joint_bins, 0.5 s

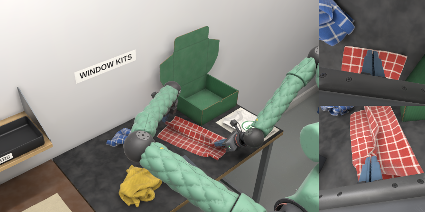R joints -61 139 51 143 27 -67 -71, 624 -92 58, 78 21 -59, 26 -97 0, 2. L joints 102 19 -105 80 91 -78 -104, 927 -10 64, 20 6 -98, 26 -97 0, 1. Torso joints 492. Base. Camera -201 910 1223, 63 -50 -59, -63 -78 -2

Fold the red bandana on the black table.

117 136 128 130 104 110 141 0 126 137 127 138 123 130 130 0 128 128 128 128
